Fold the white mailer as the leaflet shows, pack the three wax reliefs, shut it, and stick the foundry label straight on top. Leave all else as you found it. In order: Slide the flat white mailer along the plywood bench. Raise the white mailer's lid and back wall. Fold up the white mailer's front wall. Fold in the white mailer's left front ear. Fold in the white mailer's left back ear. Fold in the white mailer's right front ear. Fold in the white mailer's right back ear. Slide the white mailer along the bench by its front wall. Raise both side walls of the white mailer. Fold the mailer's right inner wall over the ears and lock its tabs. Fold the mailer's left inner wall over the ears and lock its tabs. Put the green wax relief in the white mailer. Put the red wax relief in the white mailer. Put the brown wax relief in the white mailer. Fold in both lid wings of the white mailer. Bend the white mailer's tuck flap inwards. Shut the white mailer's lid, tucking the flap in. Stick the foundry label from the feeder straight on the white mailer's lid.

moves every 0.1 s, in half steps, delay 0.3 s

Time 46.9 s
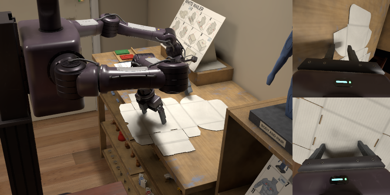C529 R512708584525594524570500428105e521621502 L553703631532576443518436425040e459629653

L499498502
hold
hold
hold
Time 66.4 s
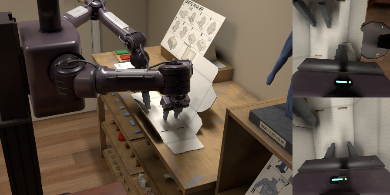C529 R528708584487592536594500535040e521617491 L506703596518593467406505465000e441612666

L508510598499462496500e441510524
L530514602498454495500
L555506596495454496500
L578502580493458495500
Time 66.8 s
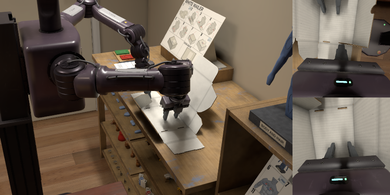C529 R528708584487592536594500535040e521617491 L506699612521592468409506459000e431611671

L594498565492462493500
L598496547492468493500e548508485
L596496528490476492500e556506479
L584500491489484490500
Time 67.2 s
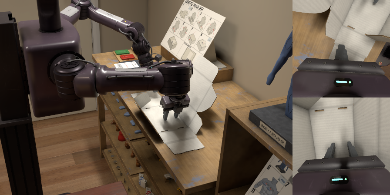C529 R528708584487593536594500535040e521617491 L517701633534590473428507431000e426614673

L558500463487492489500
L494494458
L434486464497500497500
L418480467501498498500
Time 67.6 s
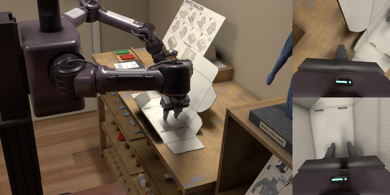C529 R528708584487592536594500535040e521617491 L537701639544586473442504418000e436617669

L432478463502498501500e457488514
L448486448505500504500
L463492436509498505500
L478500431509496503500
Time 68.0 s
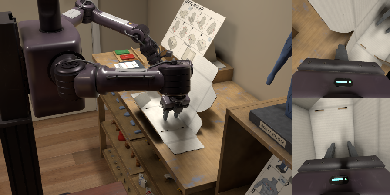C529 R528708584487593536594500535040e521617491 L529698631547583472444503417000e427618673

L493506430509498503500
L507514432509498505500e569494471
L521518435506498502500e571494468
L529522447
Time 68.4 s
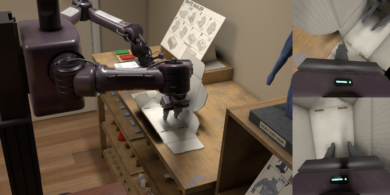C529 R528708584487593536594500535040e521617491 L521696619546586477446507416000e427615673

L535522461
L531516477500500500500
L522512486
L513508494
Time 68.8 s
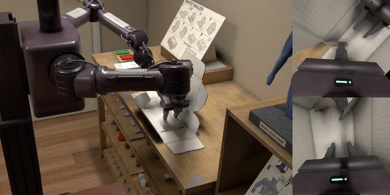C529 R528708584487592536594500535040e521617491 L524700606545588482447509416000e441615667

L503502499
L479488512
L459476526500500500520
L456470548498500499500
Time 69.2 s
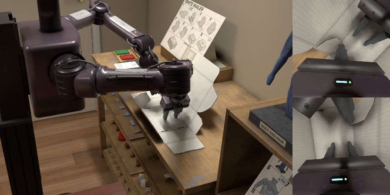C529 R528708584487592536594500535040e521617491 L530703602545588482447509416000e447617663

L459472562499506502540
L454480558507524511540e450478521
L451484542517544519540e487464500
L462472516521552524531e522458485
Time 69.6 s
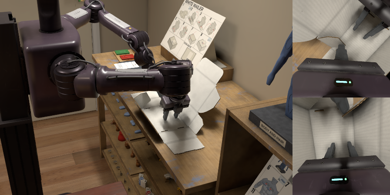C529 R528708584487592536594500535040e521617491 L523699608545587481447509416000e438615668

L476456489520554526500e552452467
L491438461519556526500e573442449
L500430447515552524500e580440435
L503452461509532516500
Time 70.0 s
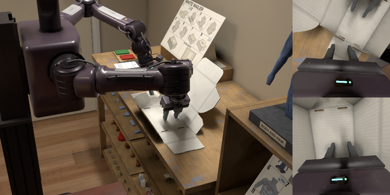C529 R528708584487593536594500535040e521617491 L513694617529594480425509434048e433609670

L501484485504512506500
L498498499
hold
R495512490498498499470 L502502494
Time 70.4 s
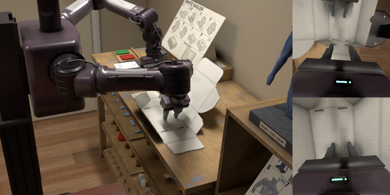C529 R528708584487592536594500535040e521617491 L513681609507598484407501464050e446598659

R495492460 L513518464502500501500
R495470424499500497460 L521536435504498501500
R499462400 L519554435506498502500
R496474384503500497500e467484395 L512570453
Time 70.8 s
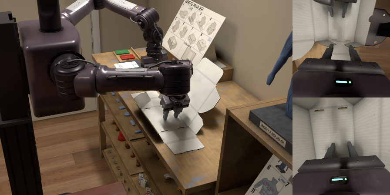C529 R528708584487592536593500536040e521617491 L513681609506599484406500465050e447598659

R494490379501500496500e457492392 L505588479e533538478
R491496382501500496500e448502395 L499594496
R478498388 L497568501
R460498401501500498500 L497538501
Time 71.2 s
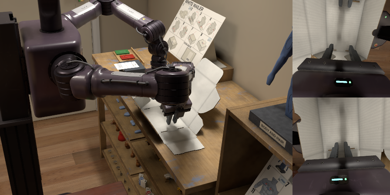C529 R528702563489593536593498535010e516614470 L517693597505599487406500465050e458603651

R440496430 L497520501
R426494463 L497514501
R429494509 L497516501
R445494542
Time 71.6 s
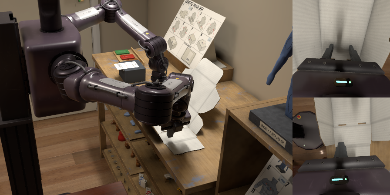C529 R524702539491592537593495535000e503615447 L518708596505599487406500465050e462609649

R486494540
R526490522e522482527
R548486519500500500500e522482527
R554484527
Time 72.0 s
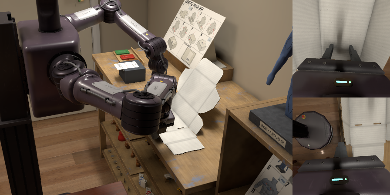C529 R509700539491592537593495535000e499617443 L518708596505599487406500465050e462610649

R547488542
R538492554
R522500563
R509506565
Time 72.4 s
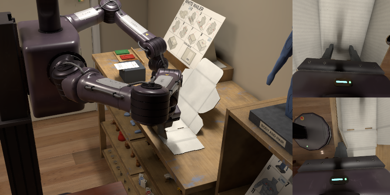C529 R517698544491592537593495535000e504614449 L518708596505599487407500465050e462610649

R496512560
R483516553e524498553
R471518545e519500543
R464518536
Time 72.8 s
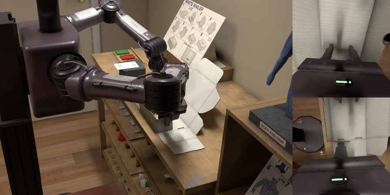C529 R523698556491592537593495535000e512613461 L518708596505599487407500464050e462610649

R466514524
R472510513
R483506507
R489504502
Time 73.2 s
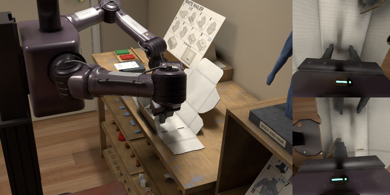C529 R518702566491592537593495535000e516613471 L518708596505599487407500464050e462610649

hold
hold
hold
hold
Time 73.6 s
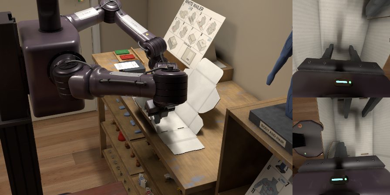C529 R513703568491592537593495535000e517614472 L518708596505599487407500464050e462610649

hold
R499502502
hold
R499500502
hold
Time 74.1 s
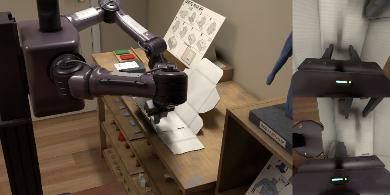C529 R513703568491592537593495535000e517614472 L518708596505599487407500464050e462610649

hold
hold
R526490488
R550478471
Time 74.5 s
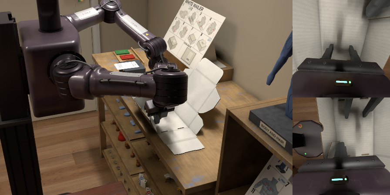C529 R513703568491592537593495535000e517614473 L518708596505599487407500464050e462610649

R546474455
R536478445500502500500
R549496434501518498500
R573512430503538497500e469510444
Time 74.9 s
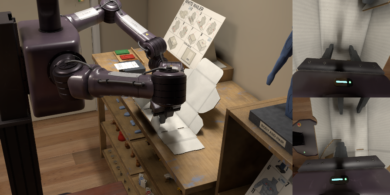C529 R520700564491592537593495535000e516613470 L518708596505599487407500464050e462610649

R592514443505546498500e476510460
R604506464506546500500e490510481
R612502489508544501500e505510504
R617498510511540500500e518508527
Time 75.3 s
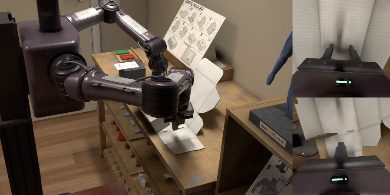C529 R533700550500592540598493517000e510614457 L518708596505599487407500464050e462610649

R608498530513530500500
R592498545513522500500
R561500562515516501500
R523500567516508502500
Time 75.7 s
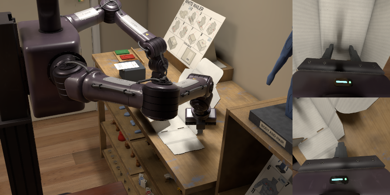C529 R558701549512589545599494485000e510616457 L518708596505599487407500464050e462610649

R479494529511504500500
R443486486e479496459
R419478471e469490444
R410476483498500499500e473490457
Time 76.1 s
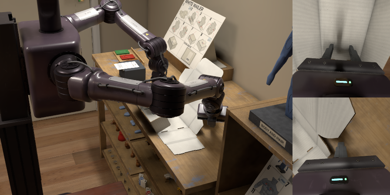C529 R568701560515584552597498475000e515619466 L518708596505599487407500464050e462610649

R411488505492500499500
R423494526491502497500
R435500539491504497500
R447506549490504499500
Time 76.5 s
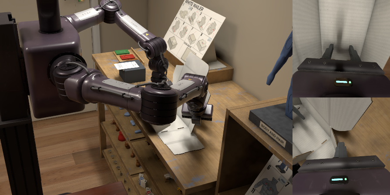C529 R552696555518584552596496474000e509618455 L518708596505599487407500464050e462610649

R460516558492502499500
R474520563494500498500e534500571
R490522560e529500569
R502522554
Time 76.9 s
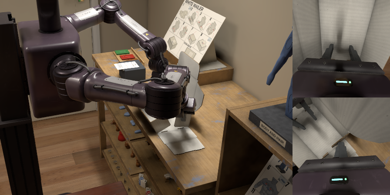C529 R539697564521587545595492471000e512617460 L518708596505599487407500464050e462610649

R508518537500500500500
R508512524
R506508513
hold
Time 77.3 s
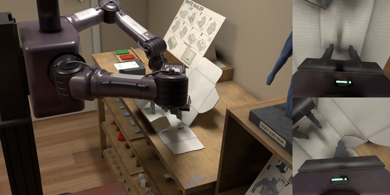C529 R538702576522587543595491471000e518617474 L518708596505599487407500464050e462610649

R492488480
R485474452 L496514501
R496470433502500501500 L495502496
R509474427501502503510 L495490485
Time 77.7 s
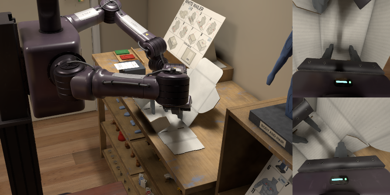C529 R539703578522588543595491471000e519618478 L518708596505599487407500464050e462610649

R511488426497514509500e474490446 L491488459
R500502428490526518518 L488492438
R492508432486532521500 L479500444
R490510433486534523523 L475502462
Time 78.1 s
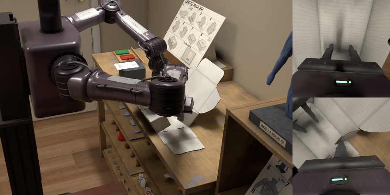C529 R539697563521588543595492469000e514617464 L518707594505599487407500464050e462610649

R480508438489532524500 L468500476
R470506441494532523508 L460500482
R459506443496532522500 L449498482
R452504445500530523505 L442500479
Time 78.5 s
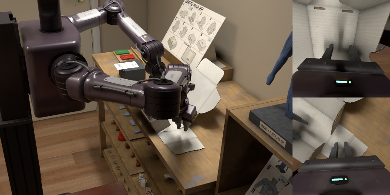C529 R538699548515594531585503447023e510615458 L513707582505599487406500465050e465610645

R448504448500530523500 L443500482e497500503
R448504448500532523504 L448500484e497496501
R450502450500530523500 L462502489
R450502449502530524504 L479494499500500500490
